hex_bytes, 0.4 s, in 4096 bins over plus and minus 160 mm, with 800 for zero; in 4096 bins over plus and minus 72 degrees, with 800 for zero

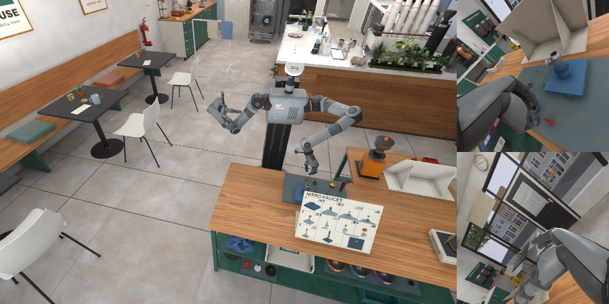R 48 800 1233, 86 -1 -51, -51 10 -86, 96, tips 17 -13 122, 29 106 123, 6 107 125, -18 107 121. L 591 1209 1144, 0 100 -1, -55 1 83, 18, tips 17 -30 123, 25 -64 125, 6 -64 124, -13 -40 67. Base. Camera 1315, 0 67 75, 100 0 0

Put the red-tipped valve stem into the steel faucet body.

8008008008008008000008008008008008008008008008008008008007CF81B88E8087F870ACED800800800800800800800800800800800800800800800
